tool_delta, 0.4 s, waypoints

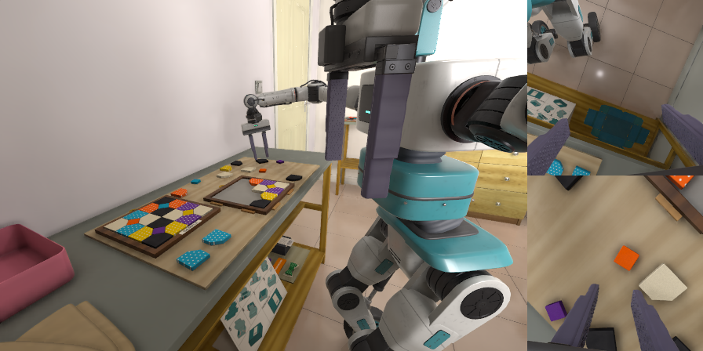R -22 304 1107, 15 99 2, -98 15 -16, 46. L 110 99 294, 0 100 0, 3 0 -100, 128. Base. Camera 1180, -1 34 94, 100 4 0

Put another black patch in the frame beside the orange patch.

R389493520503494471500 L500500500 B500500500
